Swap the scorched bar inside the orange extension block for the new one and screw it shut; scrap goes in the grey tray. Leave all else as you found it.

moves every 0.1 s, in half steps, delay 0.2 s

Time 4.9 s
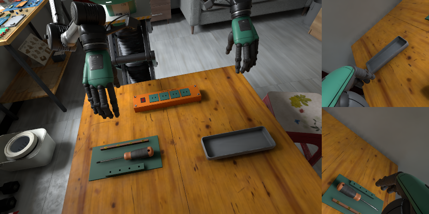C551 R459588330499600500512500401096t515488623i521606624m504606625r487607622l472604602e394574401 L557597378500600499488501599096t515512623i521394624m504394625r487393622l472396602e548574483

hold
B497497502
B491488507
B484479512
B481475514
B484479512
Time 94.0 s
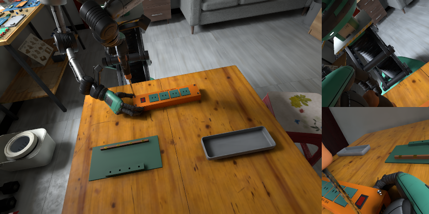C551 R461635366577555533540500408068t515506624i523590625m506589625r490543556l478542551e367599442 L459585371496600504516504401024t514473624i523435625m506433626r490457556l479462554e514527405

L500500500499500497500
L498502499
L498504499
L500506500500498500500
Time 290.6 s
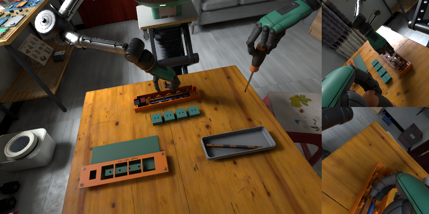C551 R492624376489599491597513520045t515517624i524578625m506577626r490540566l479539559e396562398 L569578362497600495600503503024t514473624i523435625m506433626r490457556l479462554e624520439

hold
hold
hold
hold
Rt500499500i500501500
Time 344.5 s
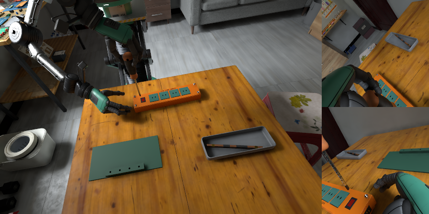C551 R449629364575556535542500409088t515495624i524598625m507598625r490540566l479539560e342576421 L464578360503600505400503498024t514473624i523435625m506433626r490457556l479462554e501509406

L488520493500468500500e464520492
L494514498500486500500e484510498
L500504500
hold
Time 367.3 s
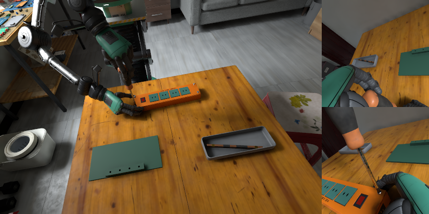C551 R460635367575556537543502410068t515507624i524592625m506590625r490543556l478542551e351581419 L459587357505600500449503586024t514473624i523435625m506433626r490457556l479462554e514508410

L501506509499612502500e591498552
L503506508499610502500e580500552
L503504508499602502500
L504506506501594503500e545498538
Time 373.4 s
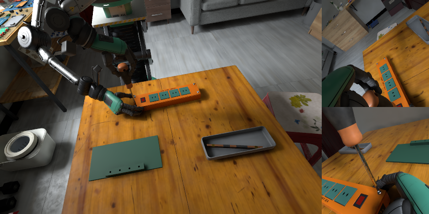C551 R460635367575556537543502410068t515507624i524591625m506590625r490543556l478542551e350581419 L460586357502600504405503470024t514473624i523435625m506433626r490457556l479462554e493519404

L502506501
hold
hold
hold
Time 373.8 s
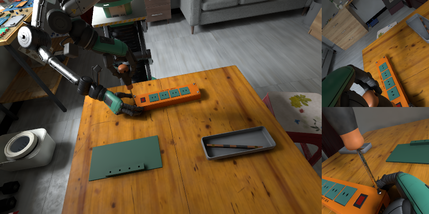C551 R460635367575556537543502410068t515507624i524592625m506590625r490543556l478542551e350581419 L460587357501600504405502469024t514473624i523435625m506433626r490457556l479462554e493519404

L500504500502510501500
L498504499502520501500
L497504501500536500500e510484502
L497504501500550500500
L497504501500566500500
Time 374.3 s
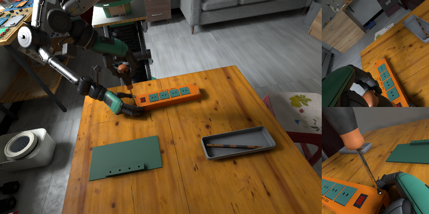C551 R460635367575556537543502410068t515507624i524592625m506590625r490543556l478542551e350581419 L460587357501600504402502478024t514473624i523435625m506433626r490457556l479462554e494518404

L497504501500580500500e537464511
L499504502500594500500
L499504504502606501500
L498504506502610501500e575462528
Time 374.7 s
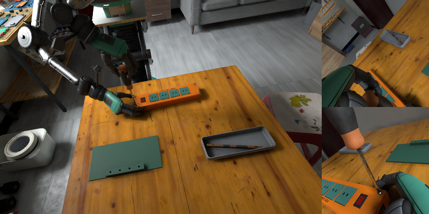C551 R460635367575556537543502410068t515507624i524592625m506590625r490543556l478542551e350581419 L459587357504600503404503526024t514473624i523435625m506433626r490457556l479462554e502511406

L498504506501612503500
L499504508499612502500e584480538
L499504508499612502500e590486545
L501504507499612502500e588498549
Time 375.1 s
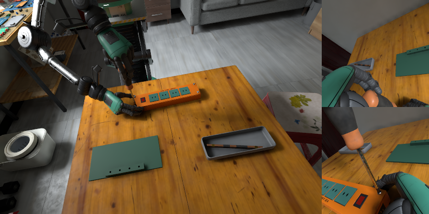C551 R460635367575556537543502410068t515507624i524592625m506590625r490543556l478542551e351581419 L459587357505600499457503590024t514473624i523435625m506433626r490457556l479462554e518505412

L501504507501610503500
L504504506501602503500e561504542
L504504506499592502500e536486534
L503504503499582502500
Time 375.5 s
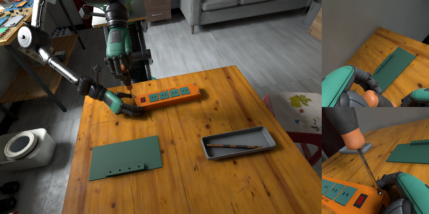C551 R460635367574556537543502410068t515507624i524592625m506590625r490543556l478542551e350581419 L459587358503600497531502595024t514473624i523435625m506433626r490457556l479462554e533504422

Rt501529496i499484500 L503504503499570502500
L504504500499562502500e524536505
L504504500500558500500e537576504
L504504501502564501500e539606500
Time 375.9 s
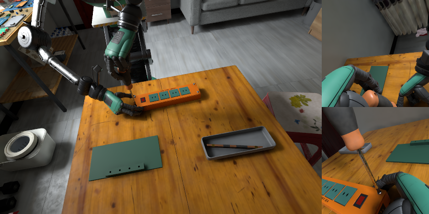C551 R460635367575556537543502410068t515507624i524592625m506590625r490543556l478542551e350581419 L459587359501600495573502568024t514473624i523435625m506433626r490457556l479462554e537504425

L506504502501572503500e525616497
L506504502501582503500e503608488
L506504500501592503500
L504504500502604501500
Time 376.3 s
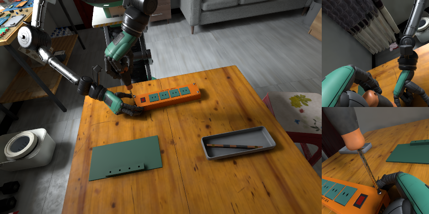C551 R460635367574556537543502410068t515507624i524592625m506590625r490543556l478542551e350581419 L460587359499600495597502526024t514473624i523435625m506433626r490457556l479462554e541525424

L504504500501610503500
L503504499501612503500e410516440
L503504497500612500500
L503504497500612500500e384492445
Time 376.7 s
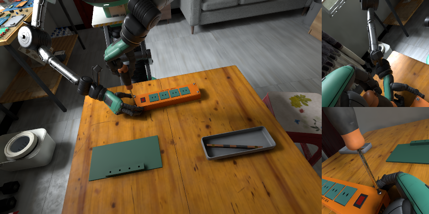C551 R460635367575556537543502410068t515507624i524592625m506590625r490543556l478542551e351581419 L461587359495600498589503454024t514473624i523435625m506433626r490457556l479462554e529533414

L503502499500602500500
L501502496501590498500
L501502498501570498500
L501502498501552498500
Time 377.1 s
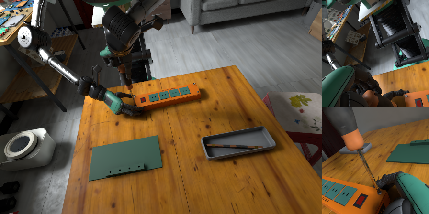C551 R460635367575556537543502410068t515507624i524592625m506590625r490543556l478542551e350581419 L461587358494600500544503410024t514473624i523435625m506433626r490457556l479462554e508532405

L501496498501530498500
L500488500501510498500
L499486502500490500500e513486501
L501490503498476499500
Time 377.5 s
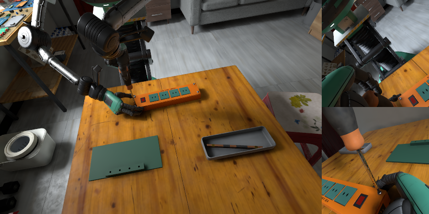C551 R460635367575556537543502410068t515507624i524592625m506590625r490543556l478542551e350581419 L461586358496600503515503401024t514473624i523435625m506433626r490457556l479462554e500531404

L501496503498454499500
L501498503500434500500
L500500504500410500500
L498500506500394500500
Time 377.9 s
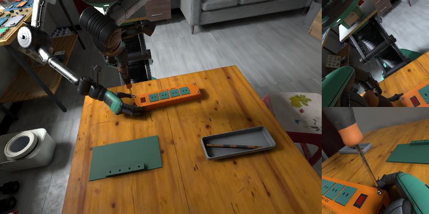C551 R460635367575556537543502410068t515507624i524592625m506590625r490543556l478542551e350581419 L461585358496600500543502410024t514473624i523435625m506433626r490457556l479462554e509531406

L498498506500384500500e616502555
L497496503499382502500
L497498503499382502500e595480564
L495498502499382502500
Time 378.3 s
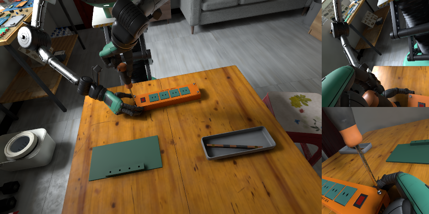C551 R460635367575556537543502410068t515507624i524592625m506590625r490543556l478542551e350581419 L461585359498600497594501465024t514473624i523435625m506433626r490457556l479462554e531531416

L496498500499394502500
L496496500497410501500e529448531
L496498500497420501500
L496496500497424501500
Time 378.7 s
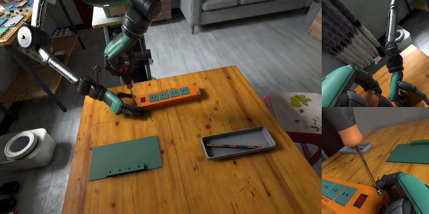C551 R460635367575556537543502410068t515507624i524592625m506590625r490543556l478542551e350581419 L460585359500600496593501538024t514473624i523435625m506433626r490457556l479462554e543524425

L496498499500426500500e491450501
L496498499500426500500
L496500499501418498500
L497500497499408497500e466488471
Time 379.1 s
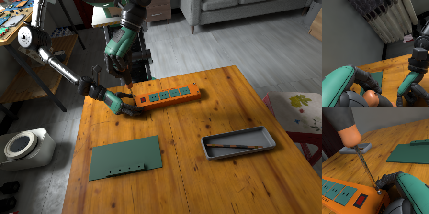C551 R460635367575556537543502410068t515507624i524592625m506590625r490543556l478542551e351581419 L459585359502600496561502579024t514473624i523435625m506433626r490457556l479462554e541514426

L498498495499398497500
L499496493499390497500e430492448
L499500493499384497500
L499498493499382497500e400504442
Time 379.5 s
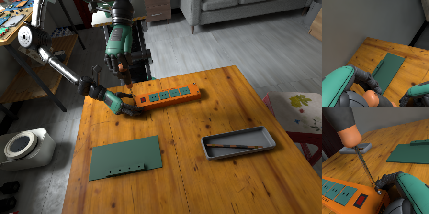C551 R460635367575556537543502410068t515507624i524592625m506590625r490543556l478542551e351581419 L459585358503600498507502600024t514473624i523435625m506433626r490457556l479462554e532512418

L501498496500382496500
L503496499501382496500
L503498499501382496500e410532466
L502500501501386498500e416530473
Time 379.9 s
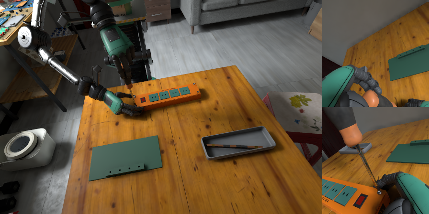C551 R460635367575556537543502410068t515507624i524592625m506590625r490543556l478542551e351581419 L459585357504600500432503573024t514473624i523435625m506433626r490457556l479462554e514515408

L502500501503394497500e419508482
L503500503503410499500e433494490
L502496501501426498500e445486497
L501498503500446500500
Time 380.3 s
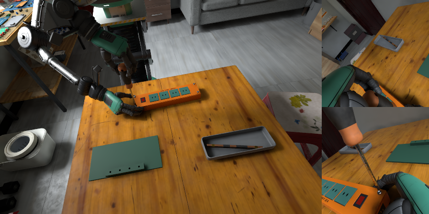C551 R460635367575556537543502410068t515507624i524592625m506590625r490543556l478542551e350581419 L460585357503600504400503505024t514473624i523435625m506433626r490457556l479462554e498518404

L500498500500464500500e478500500
L502498501502482501500
hold
hold
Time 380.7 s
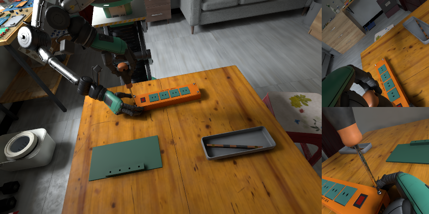C551 R460635367575556537543502410068t515507624i524592625m506590625r490543556l478542551e350581419 L460585357502600504405503470024t514473624i523435625m506433626r490457556l479462554e493517404

hold
L499506502500502500500
L499510502
L501512503
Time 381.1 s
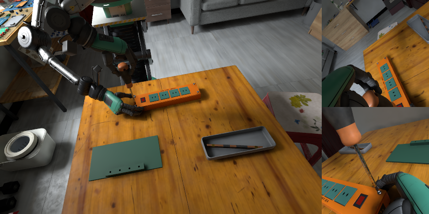C551 R460635367575556537543502410068t515507624i524592625m506590625r490543556l478542551e350581419 L460585357501600505405503470024t514473624i523435625m506433626r490457556l479462554e493517404

L500510500
hold
hold
hold
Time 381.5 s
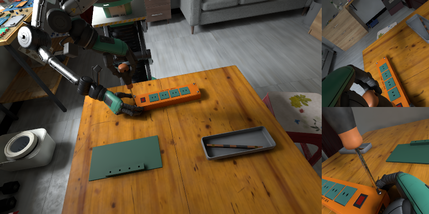C551 R460635367575556537543502410068t515507624i524592625m506590625r490543556l478542551e351581419 L460586357502600504405503470024t514473624i523435625m506433626r490457556l479462554e493518404

L501504503
L501498503
L500494500
L500490500
hold
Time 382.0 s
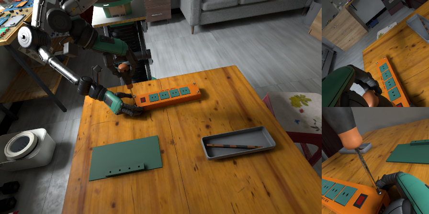C551 R460635367575556537543502410068t515507624i524592625m506590625r490543556l478542551e350581419 L460586357501600505405503470024t514473624i523435625m506433626r490457556l479462554e493518404

hold
hold
L499500497
hold
L499502497
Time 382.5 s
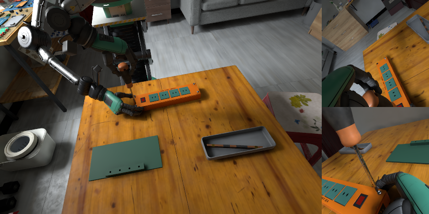C551 R460635367575556537543502410068t515507624i524592625m506590625r490543556l478542551e350581419 L460585357501600505405503470024t514473624i523435625m506433626r490457556l479462554e493517404

L500506500
L500508500
L502508501
L500506500
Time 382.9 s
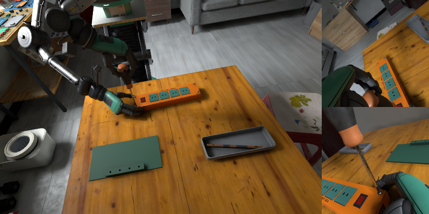C551 R460635367575556537543502410068t515507624i524592625m506590625r490543556l478542551e350581419 L460586357501600505405503470024t514473624i523435625m506433626r490457556l479462554e493518404

hold
hold
L500504500500508500500
L499504502500520500500
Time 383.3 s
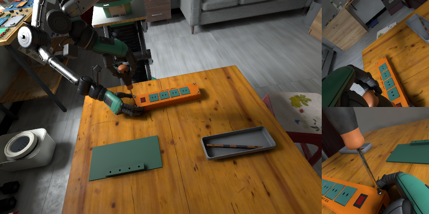C551 R460635367575556537543502410068t515507624i524592625m506590625r490543556l478542551e351581419 L460587357501600505405503470024t514473624i523435625m506433626r490457556l479462554e493519404

L499504502499536502500
L497502501499550502500
L497502501500566500500e527472507
L497504501500580500500
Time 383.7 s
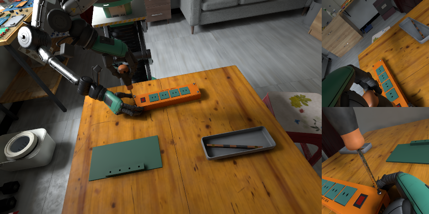C551 R460635367575556537543502410068t515507624i524592625m506590625r490543556l478542551e350581419 L460587356502600504400502492024t514473624i523435625m506433626r490457556l479462554e496516404

L497504501500594500500e550460516
L497502503502604501500
L498502506502610501500e573462527
L498504506501612503500
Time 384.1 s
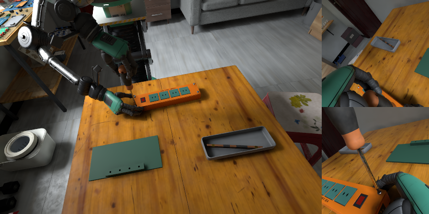C551 R460635367575556537543502410068t515507624i524592625m506590625r490543556l478542551e351581419 L459587356504600502415503552024t514473624i523435625m506433626r490457556l479462554e505509407

L499504508499612502500e588478540
L499502508499612502500e588488544
L499502508499612502500e586496548
L501502507501610503500e579500549
